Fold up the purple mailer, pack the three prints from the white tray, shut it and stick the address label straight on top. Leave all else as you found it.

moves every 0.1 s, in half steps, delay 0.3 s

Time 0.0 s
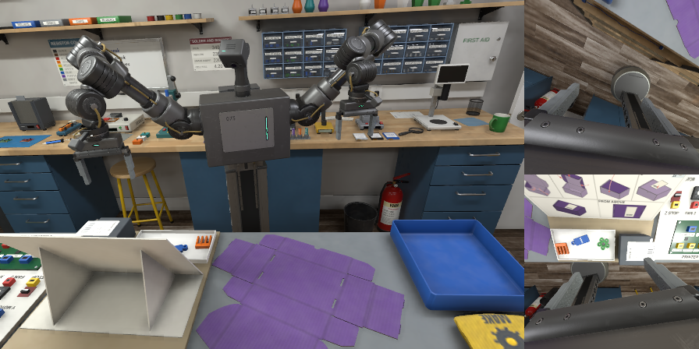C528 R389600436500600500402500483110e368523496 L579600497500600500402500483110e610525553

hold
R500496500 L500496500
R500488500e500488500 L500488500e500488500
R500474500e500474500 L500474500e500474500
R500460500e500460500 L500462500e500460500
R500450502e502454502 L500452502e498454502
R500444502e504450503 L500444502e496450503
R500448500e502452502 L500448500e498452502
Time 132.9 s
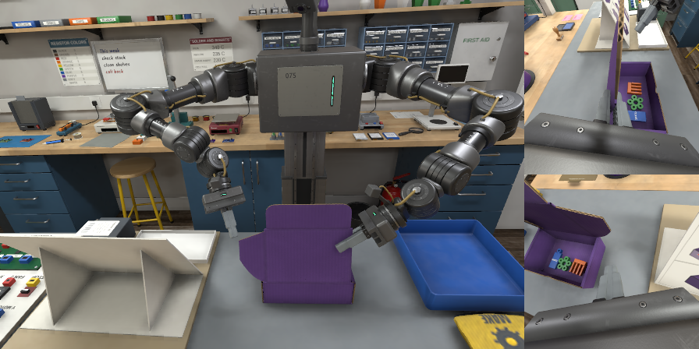C528 R477634409527575439408502462000e399562471 L541627388417555494511528595007e644563430

R489480403481460490500e505502493
R498482409481460490500
R527488442481466490500
R552498481485472490500
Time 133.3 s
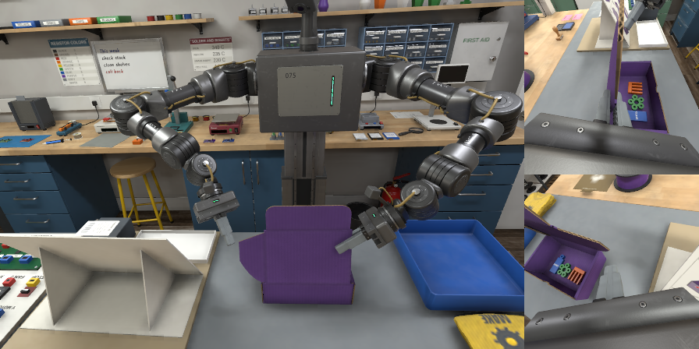C528 R475631394542568439417502445000e399564473 L541629388417555494511528595007e644564430

R555508519486476488500
R541512539488478485500
R535516548490486489500
R540512545495492493500
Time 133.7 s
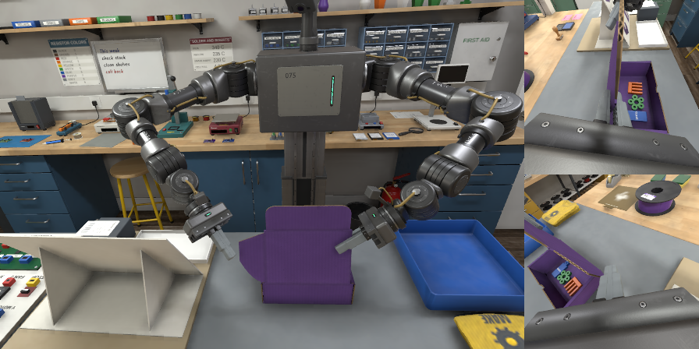C528 R481629385560557444432500427000e402568470 L541629387417555494511528595007e644564430

R549510536
R554508527
R555504517e517508480
R550502510
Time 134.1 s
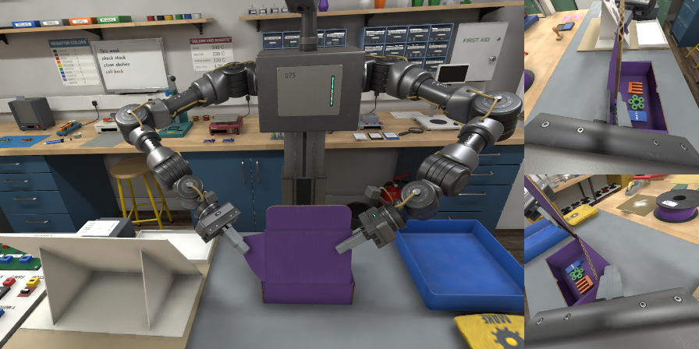C528 R488632393568550446438500421000e401573472 L541629388417555494511528595007e644564430

R533504506500500500500 L497502506496500501500
R515506508 L497504510490500499500
R504510514 L498506514482498500500
R502516518 L498508518478500501500
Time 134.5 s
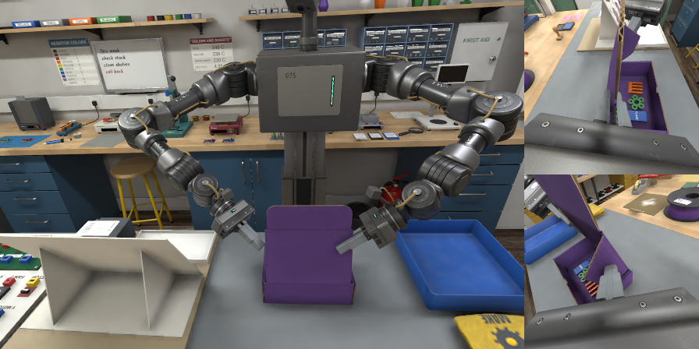C528 R497633396568550446438500421000e404574469 L542629387417555494511528595007e644564430

R503520520 L499512522472500502500
R503524520 L499514524470502502500
R503526520 L499516524468502502500
R504528518 L499518522468502502500e516524514
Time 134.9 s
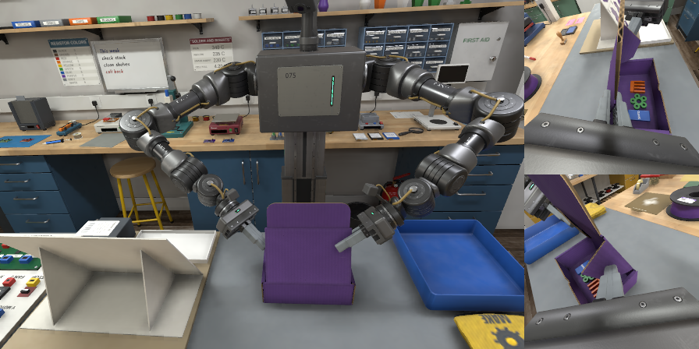C528 R498635399568550446438500421000e403576471 L542630390417554486511541591007e648566433

R504526514 L501518520470500502500e512524513
R502524512 L500516516476500501500
L499510510486500500500
hold
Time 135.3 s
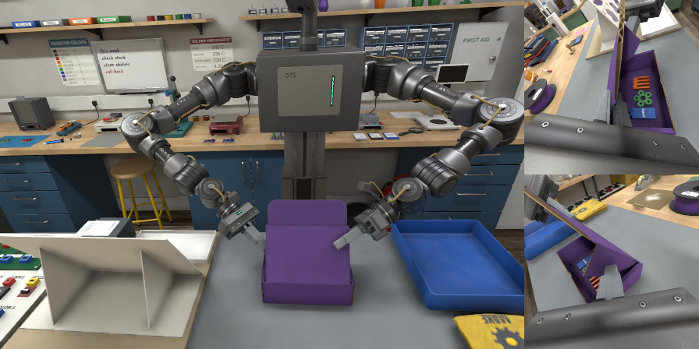C528 R498640403568550446438500421000e403579472 L542633395416548475511561579007e652571436

hold
hold
R480504503503500504500
R459500508505500507500
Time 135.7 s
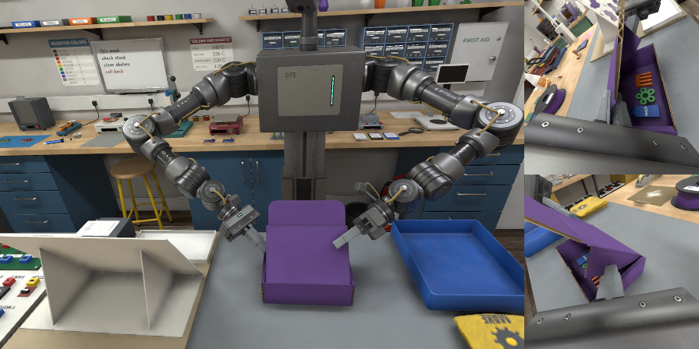C528 R498642404568550446438500421000e403580473 L542634396416545470510567573007e653573437

R447476513509492519500
R454442516510482527500e477410495
R474406514509472537500
R496388513508464541500
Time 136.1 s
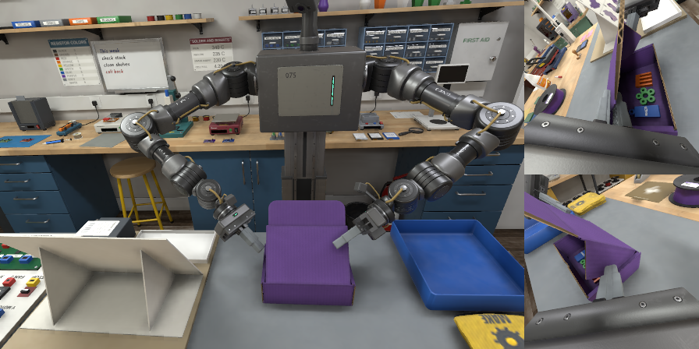C528 R492641406566555449440499420000e400576475 L542634396416545470510567573007e653573437

R512374513506460546500
R520378512508460545500
R547400506507466539500e579382423
R580430497504476534500e602396414
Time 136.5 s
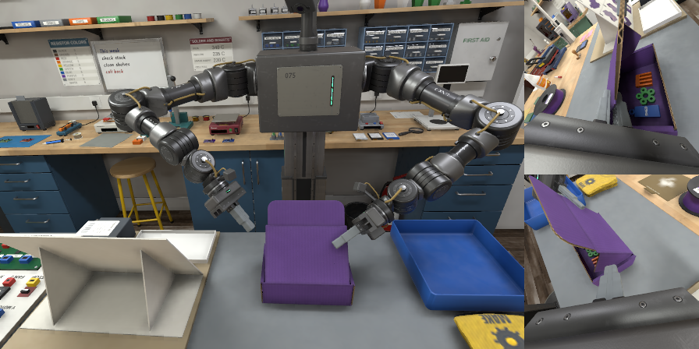C528 R490621408558574466461489409000e401553468 L542634396416545470510567573007e652573436

R608468492501486526500e619432410
R621494488499494520500e626462415
R627506487498498514500e633478422
R625508487498498512500
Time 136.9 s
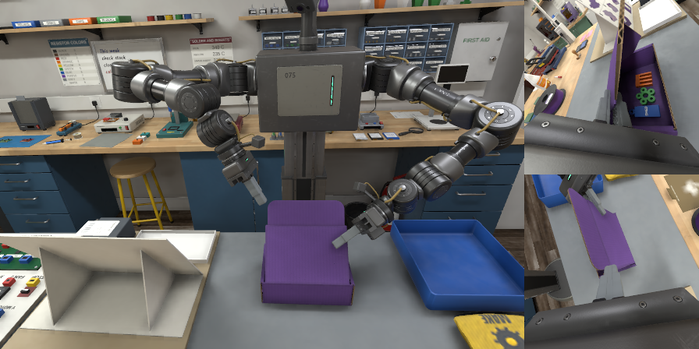C528 R503606409544587478481485403000e419533453 L542634396416545470510567573007e652573436

R623508488498498512500
R620510490498500512500
R591516504497500510500
R559524520
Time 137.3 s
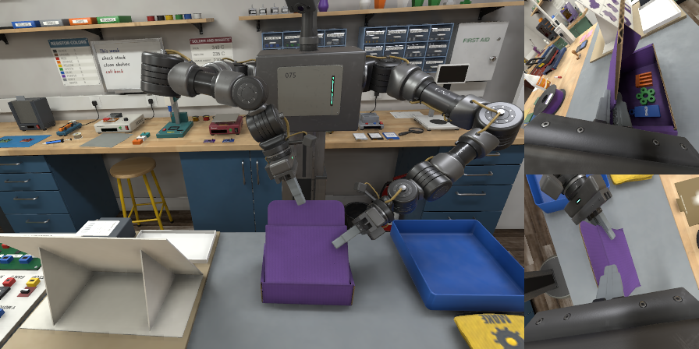C528 R528608406536590477484482403000e446530439 L542634396416545471510567573007e652573436

R527528533e531506494
R509528535500500500500e514508496
R500532532
R501540526
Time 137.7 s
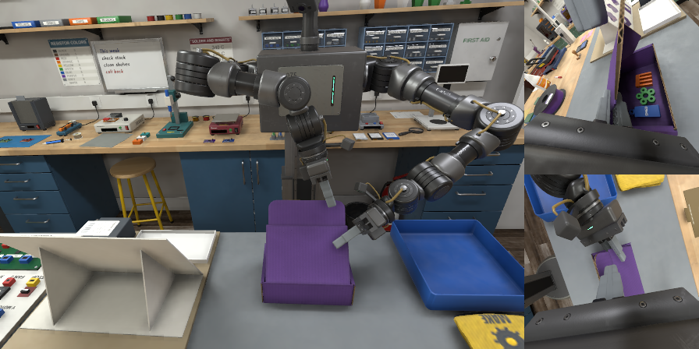C528 R542612409532592476485480403000e462531435 L542634396416545471510567573007e652573436

R500550518
R499554510
R500554500
R499550492
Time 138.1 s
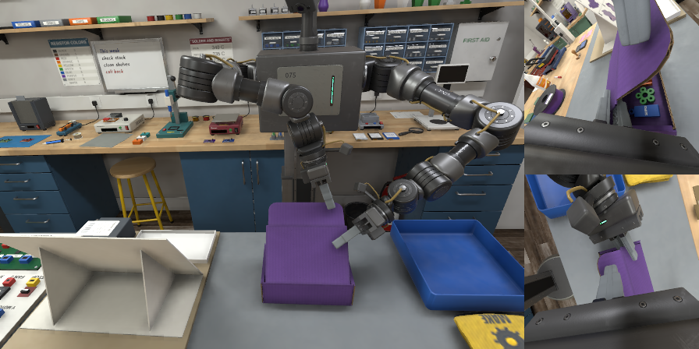C528 R543619415532592476485480403000e463535434 L542635397416546470511568573007e652573437

R500540486
R500532484 L499498504500502502500
R498532486 L499502508492502503500
R498536488 L498506514484502504500
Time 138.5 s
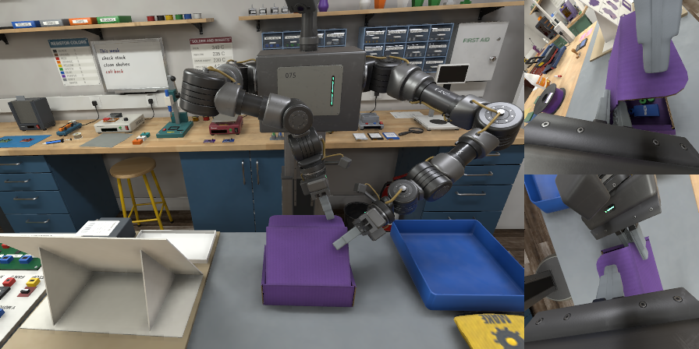C528 R543628415532592477485481403000e464542433 L542635396416546470511567573007e652573436

R499538496 L498514518478502505500
R500536500e506522497 L501516520474504505500
R500536502 L501518520474504503500
R500532500 L500518518474502503500
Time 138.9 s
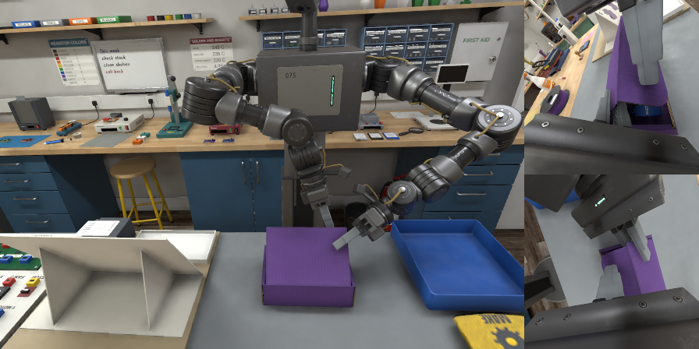C528 R543634413531592477485481403000e464547432 L542636397416542466510574566007e653576438

R500530498 L500518516478502503500
R500526498 L500518514480502503500
R500524500 L500516512480502503500
R500522500 L500516512482502502500
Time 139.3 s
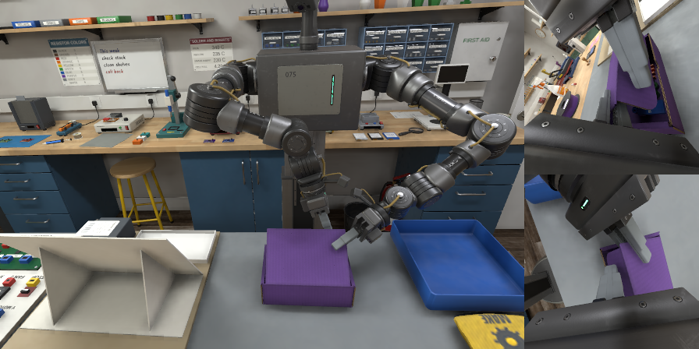C528 R543640414532592477485481403000e465551432 L542639399415534460509585552007e654584441

R500524502 L500518512482502502500
R499524504 L500518512482504502500
R499524504 L501518510480504503500
R498522502 L501516508482502502500
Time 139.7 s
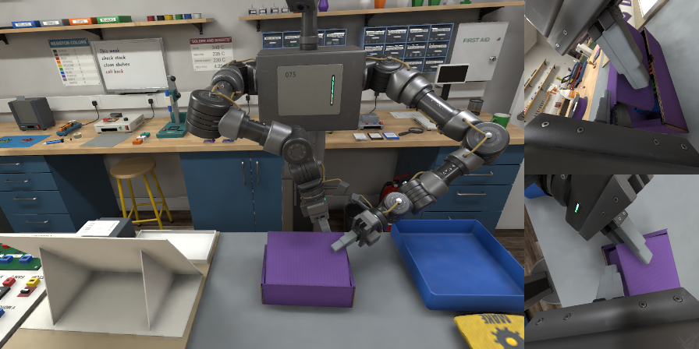C528 R543645415531592477485481403000e465555432 L542642401414527456508591540007e653590444

R498514500 L501512508488500502500
L501506506
hold
hold
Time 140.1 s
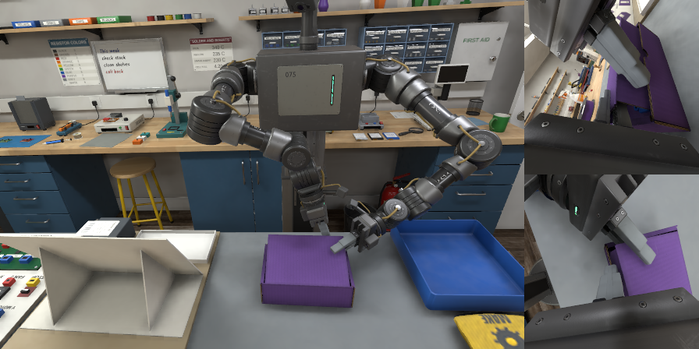C528 R543649417532592477485481403000e465558432 L542645402414520454507596528007e652595446

hold
R495486507
R490470515502500502500
R476454505507498505500e488452498
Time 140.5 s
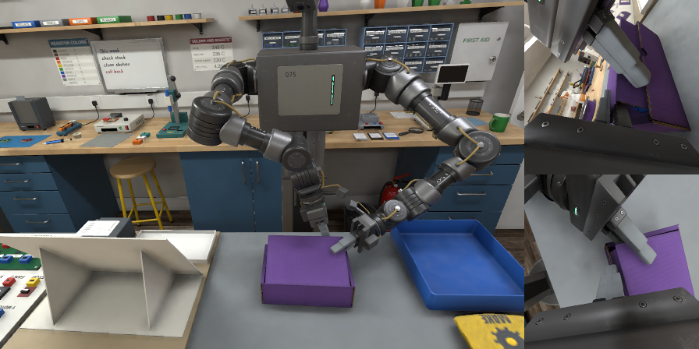C528 R543649417532592477485481403000e465559432 L542645402414520453507596528007e652595446

R464448485513496508500e484442500 Le499496494
R455448468515496510500e482440502
R456452459515496508500e482452504
R465480452509498507500
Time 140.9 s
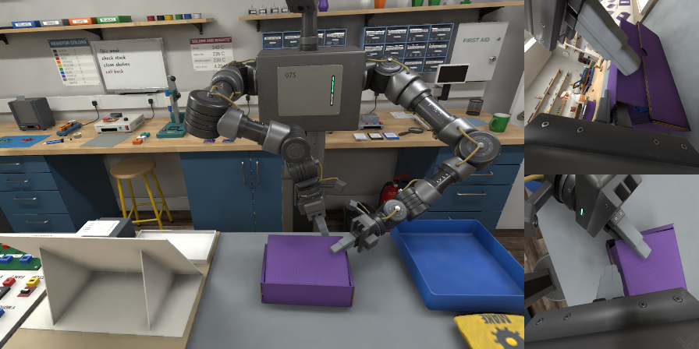C528 R539642417529594481487484402000e463551432 L542645402414520454507596528007e652595446

R481506448
R492524459502500502500
R497530476
R499522492
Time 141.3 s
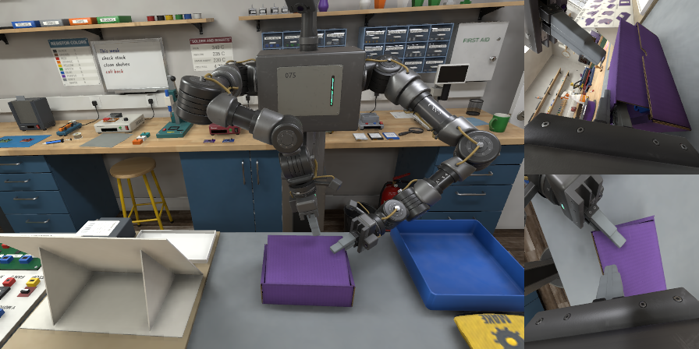C528 R532637408525596488489491401000e461546433 L542645402414519454507596528007e652595446

hold
hold
hold
L500500500500500500500
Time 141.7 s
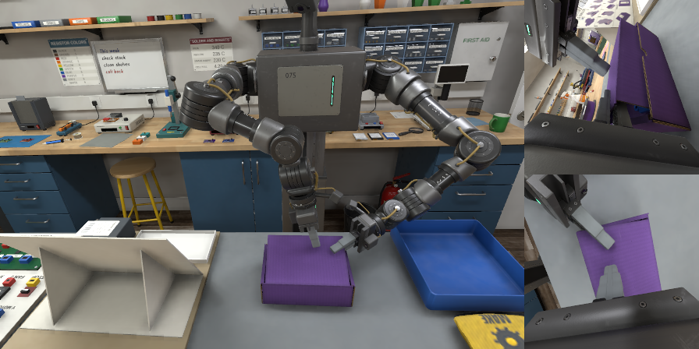C528 R532641405525596489489492401000e462549432 L542645402413519454507596528007e652595446

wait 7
L500500500500500500515
hold
hold
hold
L502498502
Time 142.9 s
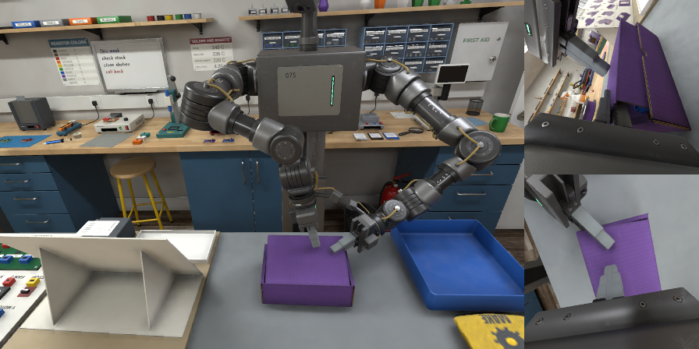C528 R532641405525596489489492401000e462549432 L542645402413519454507596528012e652595446

L517496510502500498500
L537492519
L552488527
L561484532
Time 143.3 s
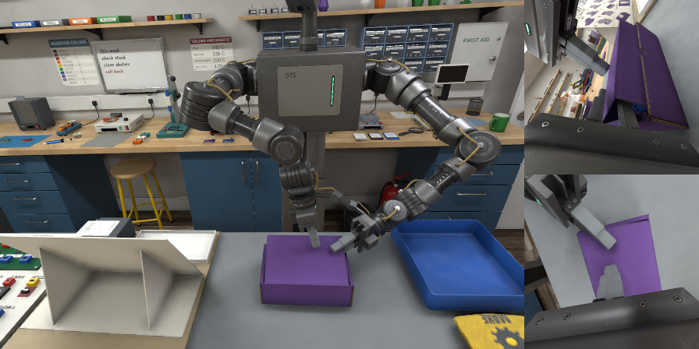C528 R532641405525596489489492401000e462549432 L543645402414520454507596528022e653594446

L565476534
R500504502 L563462534
R501516504 L550440530e556450527
R501530506 L535426522e547444518
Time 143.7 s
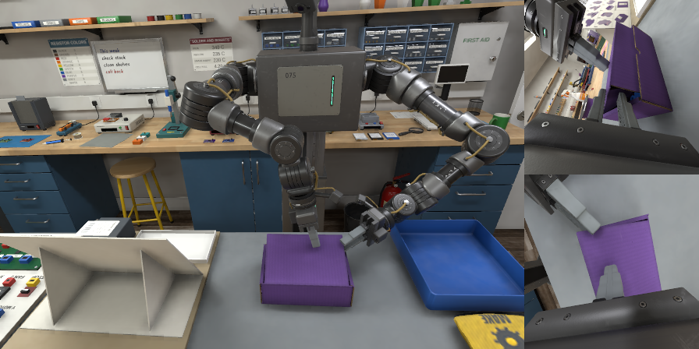C528 R532641405525596489489492401000e462549432 L553642408414521454508596529022e664590452

R501540506 L520430512
R499540506 L513448506
R498534502 L506472503
R498528500
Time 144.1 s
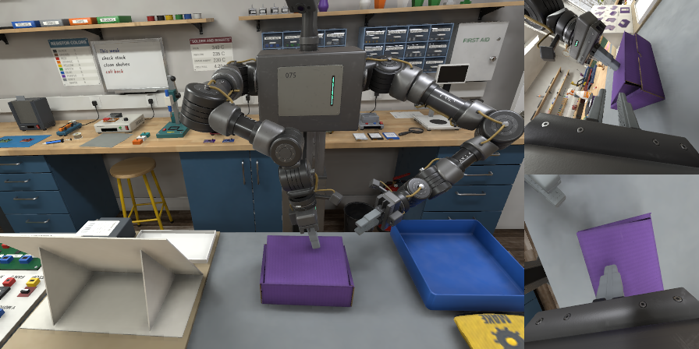C528 R532644406525596489489491401000e463552432 L563630413414521454508596528022e674580457

R500516500
R500506500 L498500500
hold
hold
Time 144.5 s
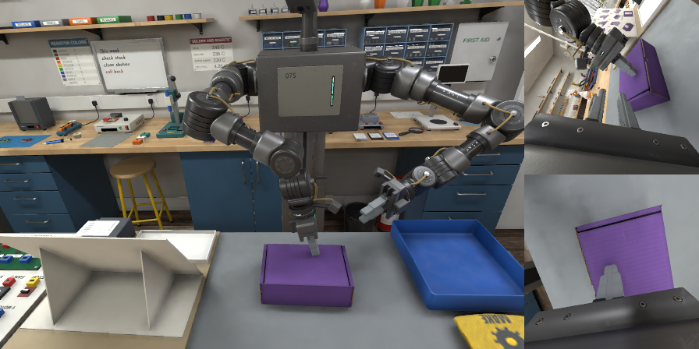C528 R532651407525596489489492401000e463556432 L564625414414521454508596528022e676578458

L500500498502500500478
L497502492512496496500
L494504483523492491500
L490508471540486485500
L489510461554482481500
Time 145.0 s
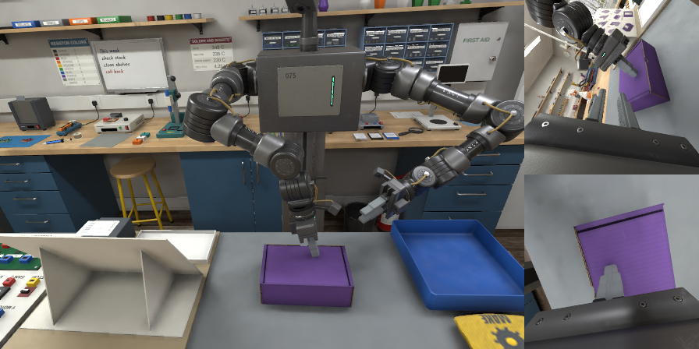C528 R532651407525596489489492401000e463556432 L564626413414523454508595531018e676577457

L486510455562478478500e455416433
R500498500 L486512453565476475500e433404422
R498480500 L487512451567474473500
R493462505 L489514451569474471500
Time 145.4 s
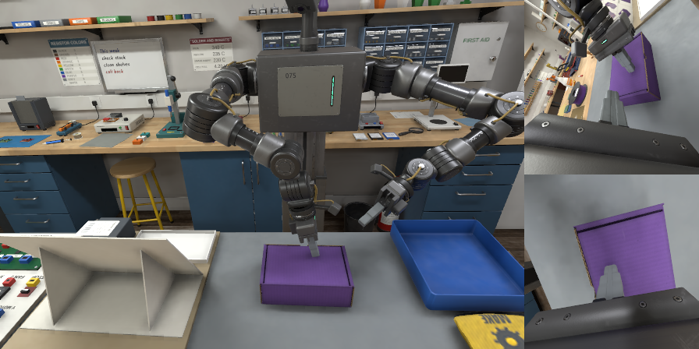C528 R532651407525596489489492401000e463556432 L562628407423547456513578562000e670566448

R472458518 L487512451569474471500
R446472533500498502500 L483516450567474471500
R427488544e429480515 L471526437552478467500e361460440
R420496549502498502500e420486521 L456536427538484465500e333478443
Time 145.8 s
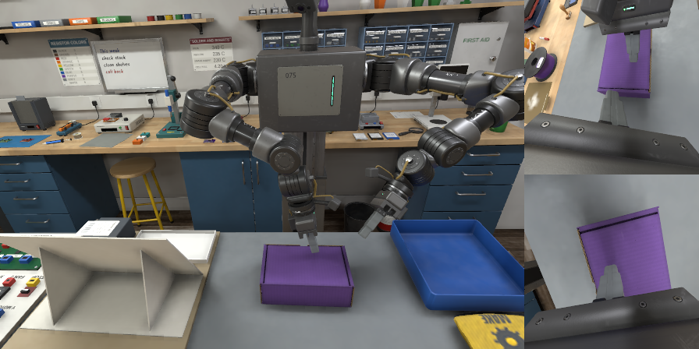C528 R530645408525596489489491401000e460552433 L559630397441576474510540591000e653549434

R418502551e423490524 L447544422521492463500
R418504549502498502500 L446548425508496467500
R427512546 L453552436500500472500
R439526538502498502500 L465560450499502476500
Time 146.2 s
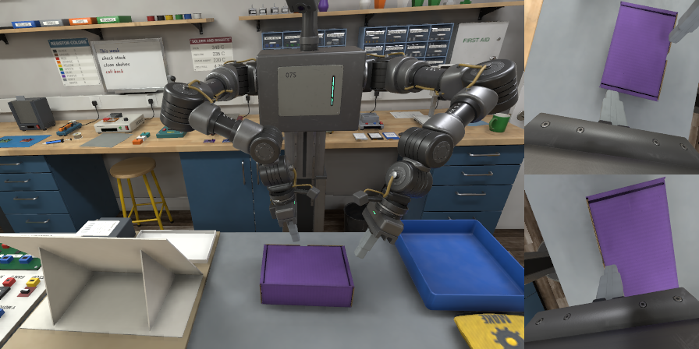C528 R515644417524597490490492401000e445549437 L552636383462592492504510599000e623544423

R464544521 L482564472
R486556504 L495568493
R499558494 L504566501
R503548494 L504552503
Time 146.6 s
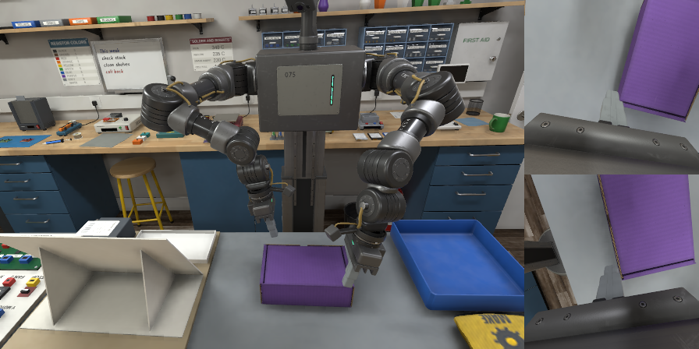C528 R503648424524597491491493401000e433552441 L544647373477597494506508600000e596552422

R502530498 L503530504
hold
hold
R500498500
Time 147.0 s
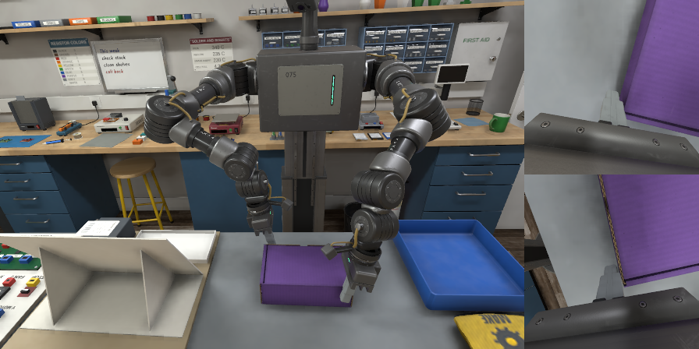C528 R503658423523597492491493401000e434560442 L544657373477597493506508599000e594559422

hold
hold
L502500500
R500498500 L502500500
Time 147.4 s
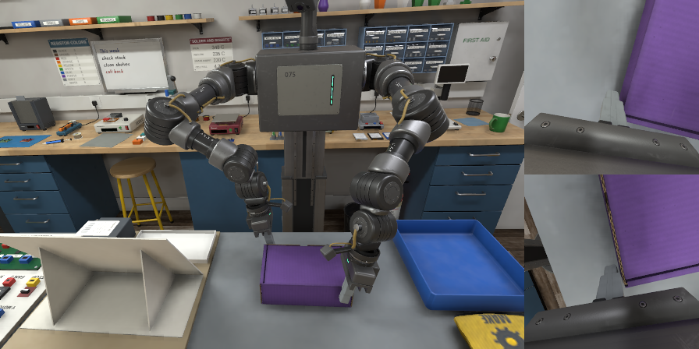C528 R502658424523597491491493401000e434560442 L544657373477597493506509599000e594559422

R500498500
hold
hold
R497500490 L505502509
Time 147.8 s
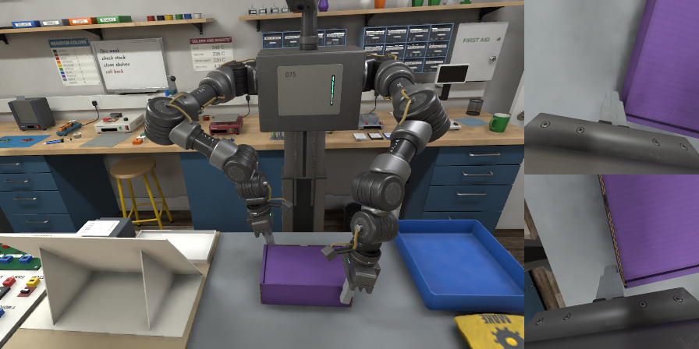C528 R503658423523597491491493401000e434560442 L544657373477597493506509599000e594560422

R491500479500502500500 L511500521
R482500470e496492501 L520498532
R473500467e490490503 L529498536500502500500
R469500462e487492506 L534502542e552478497
R468500454e491494505 L533502548e554480499
